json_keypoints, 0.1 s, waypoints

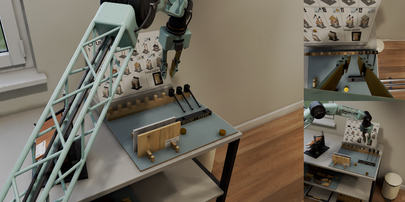R 714 -801 207, 23 -5 -97, -16 -99 1, 31. Base. Camera -311 -94 809, 73 -44 -53, -50 -86 2
{"arm": {"points": [686.5, -795.1, 323.4, 718.3, -775.7, 206.5, 710.0, -826.1, 207.1]}, "base": [0.0, 0.0, 0.000]}

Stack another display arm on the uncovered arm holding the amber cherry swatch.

{"arm": {"points": [693.3, -847.2, 276.9, 723.2, -823.6, 160.3, 721.3, -874.6, 160.6]}, "base": [0.1, -0.6, 0.000]}
